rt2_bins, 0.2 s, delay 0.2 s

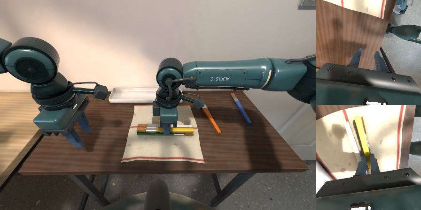R 403 -30 29, -1 0 -100, -100 1 1, 13. L 329 204 94, 0 0 -100, -100 2 0, 38. Base. Head 0 41. Camera 114 0 390, 75 0 -66, 0 -100 0

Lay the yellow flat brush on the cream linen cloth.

0 128 128 127 128 128 128 202 128 128 128 128 128 128 166 128 128 128 128 128
